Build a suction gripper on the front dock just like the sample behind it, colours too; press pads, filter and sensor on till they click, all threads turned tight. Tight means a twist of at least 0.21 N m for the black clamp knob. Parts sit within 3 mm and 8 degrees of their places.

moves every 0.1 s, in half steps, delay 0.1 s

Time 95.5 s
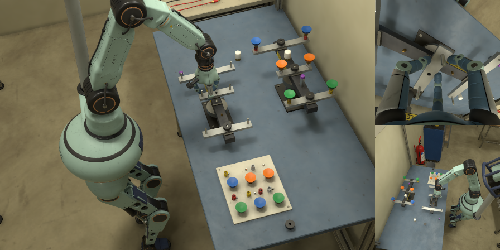C551 R485862580499600501478499598040t500477648i525517647m474516647e430736562

hold
R500498500499500497500
hold
hold
R500500500
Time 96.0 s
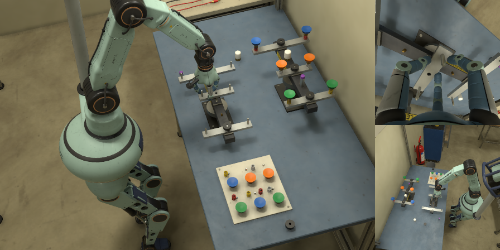C551 R485862580500600500478500597040t500477648i525517647m474516647e430736562

hold
R500500500
R500502500
R499506502502498501500
R497510501
R498510499
R500508500
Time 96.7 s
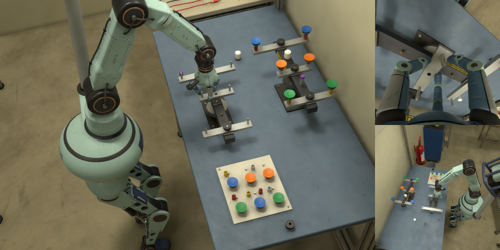C551 R484864580499600501477499597040t500477648i525517647m474516647e431736562

R500508500
R500510500
R500510500
R500510500
R500508500
